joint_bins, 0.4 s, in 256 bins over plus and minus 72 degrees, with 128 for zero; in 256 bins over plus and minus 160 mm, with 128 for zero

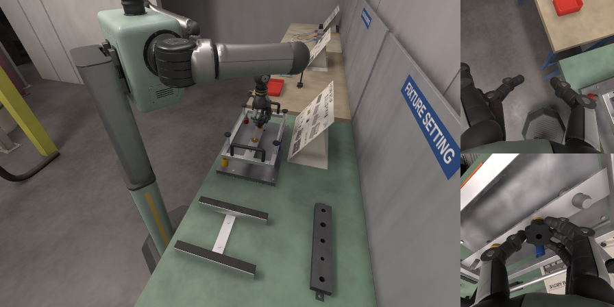R joints 87 22 -105 94 -74 -6 153, 515 -93 143, 3 -2 -100, 99 15 2, 40, tips 0 -27 145, 23 20 145, 0 31 147, -23 20 145. L joints 102 67 -116 129 -63 -40 -109, 528 337 243, 57 14 -81, 26 -96 2, 44, tips 0 31 145, 23 -102 129, 0 -30 147, -23 -100 132. Torso joints 897. Base. Camera -150 -821 772, 41 63 -66, 83 -56 -2

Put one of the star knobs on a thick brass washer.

129 127 126 128 130 129 129 51 128 120 132 128 131 128 128 136 131 128 130 128 128 128 128 128 128 128 128 88 128 128 128 128 128 128 128 128 128 128 128 128 129 128 128 128
